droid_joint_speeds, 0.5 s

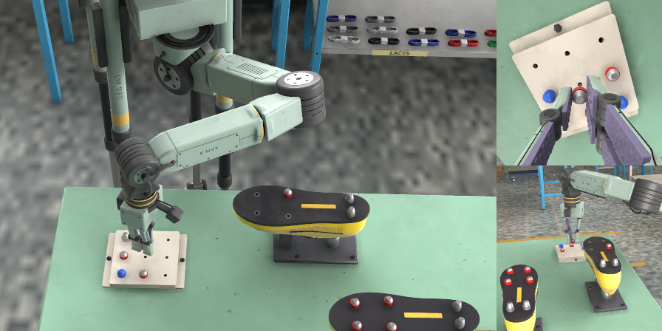R joints -32 110 80 114 68 90 -132, 604 -204 70, 0 0 -100, 75 -66 0, 15. Torso joints 555. Base. Camera 1590 -389 1460, -61 25 -76, 34 94 4

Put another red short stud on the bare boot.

[-0.33, 0.16, -0.32, -0.20, -0.26, 0.30, -0.36, 0.93, -0.002, 0.000, 0.000, 0.000]
